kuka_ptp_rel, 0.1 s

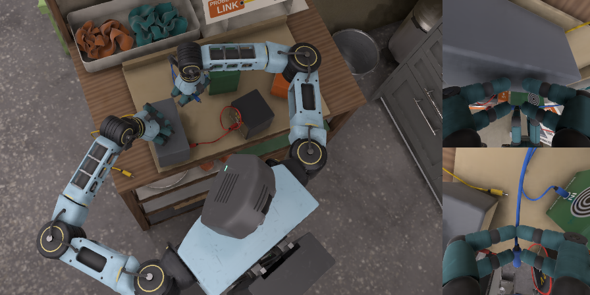R joints 88 48 -84 104 -91 95 -37, 471 -186 1015, 1 -1 -100, 6 -100 2, 0, tips 19 -6 109, 19 7 109, -19 12 109, -19 -10 109. L joints 71 30 -74 103 -91 62 67, 448 -62 1012, 1 -65 -76, 100 1 0, 12, tips 19 14 109, 19 -14 109, -19 -14 109, -19 14 109. Torso joints 726. Base. Camera -2 204 2285, 21 -26 -94, -65 -76 7

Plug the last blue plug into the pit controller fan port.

R: PTP_REL {A1 -0.24, A2 0.35, A3 0.22, A4 1.19, A5 0.06, A6 0.08, A7 8.57}
R: GRIP(0.6)
L: GRIP(12.4)
